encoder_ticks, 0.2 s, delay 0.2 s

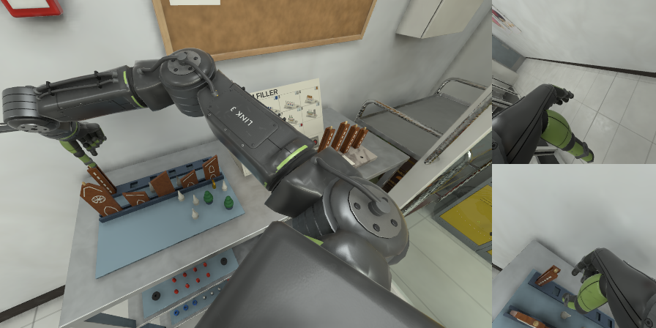R joints 106 12 -111 64 75 -73 81, 654 -97 199, -2 1 -100, 90 -43 -2, 23, tips 15 21 124, 15 73 126, 6 43 74, -10 40 66, -21 39 59. L joints -23 62 70 135 67 -113 37, 270 483 255, 0 1 -100, -85 -53 -1, 96, tips 15 12 123, 21 -106 124, 4 -106 125, -13 -107 122, -28 -104 102. Torso joints 444. Base. Head -52 46. Camera 71 -63 566, 43 -55 -72, -79 -61 0
3249,2187,789,2774,2906,1213,2970,23,15,21,124,15,73,126,6,43,74,-10,40,66,-21,39,59,1782,2748,2847,3579,2807,763,2474,96,15,12,123,21,-106,124,4,-106,125,-13,-107,122,-28,-104,102,444,0,0,2048,1453,2568

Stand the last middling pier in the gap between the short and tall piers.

3190,2086,791,2577,2912,1251,2894,23,15,21,124,15,73,126,6,44,74,-10,40,65,-21,39,59,1782,2747,2847,3579,2807,763,2474,96,15,12,123,21,-106,124,4,-106,125,-13,-107,122,-28,-104,102,444,0,0,2048,1453,2568
